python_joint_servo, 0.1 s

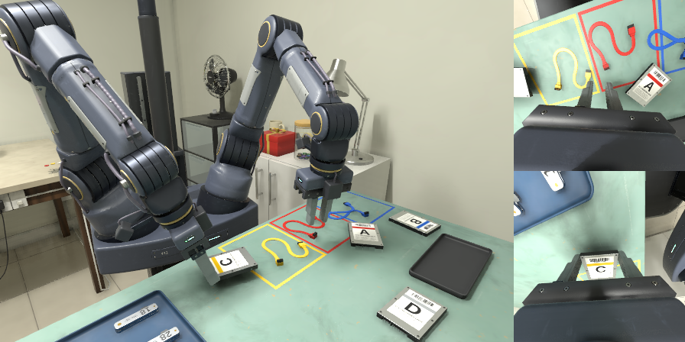R joints -29 26 -14 114 9 39 -76, 402 -46 888, 3 34 -94, -100 8 0, 69. L joints -20 25 -17 99 -14 69 2, 420 212 925, -17 3 -99, 16 99 0, 23. Torso joints 447. Camera 882 -207 1262, -81 47 -35, 50 86 -1
right.servo_j([-0.512, 0.462, -0.243, 1.983, 0.156, 0.682, -1.321])
right.gripper.move(0.069)
left.servo_j([-0.353, 0.429, -0.305, 1.728, -0.251, 1.212, 0.042])
left.gripper.move(0.023)
torso.move(0.447)

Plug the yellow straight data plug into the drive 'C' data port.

right.servo_j([-0.495, 0.448, -0.252, 2.042, 0.153, 0.635, -1.324])
right.gripper.move(0.060)
left.servo_j([-0.381, 0.470, -0.288, 1.714, -0.237, 1.200, 0.087])
